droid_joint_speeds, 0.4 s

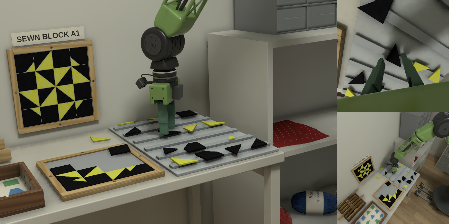R joints 4 48 96 0 35 -14, 908 -61 25, 0 0 -100, 16 -99 0, 42. Torso joints 607. Base. Camera 241 1071 442, 49 -83 -27, -87 -49 -5

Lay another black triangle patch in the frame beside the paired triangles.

[0.00, 0.01, 0.00, 0.00, -0.02, 0.00, 0.59, 0.000, 0.000, 0.000, 0.000]
